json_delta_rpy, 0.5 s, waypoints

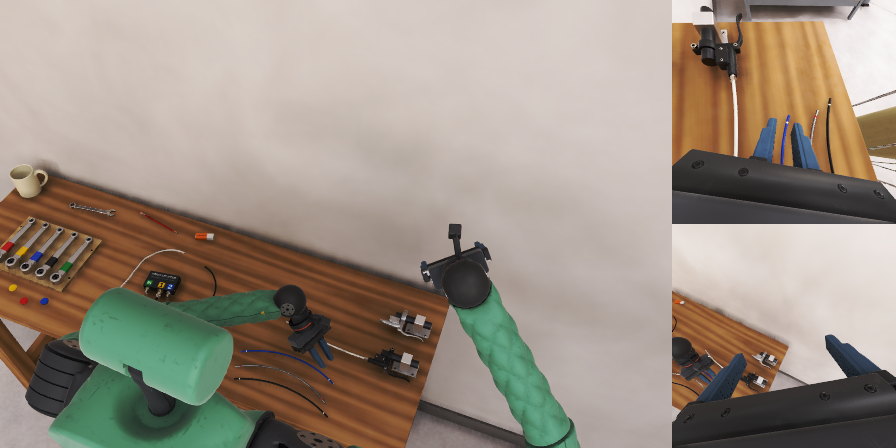R 614 -354 1418, 74 23 -63, 52 -79 33, 110. L 529 -88 924, -21 -56 -80, -94 35 0, 22. Camera -238 -424 2480, 60 24 -76, 37 -93 0

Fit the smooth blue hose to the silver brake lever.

{"right": {"position": {"x": 0.0, "y": -0.2, "z": -0.2}, "rotation": {"roll": 0.0, "pitch": -0.1, "yaw": 0.0}}, "left": {"position": {"x": -8.2, "y": 7.8, "z": -2.5}, "rotation": {"roll": 0.2, "pitch": 0.2, "yaw": -3.6}}}
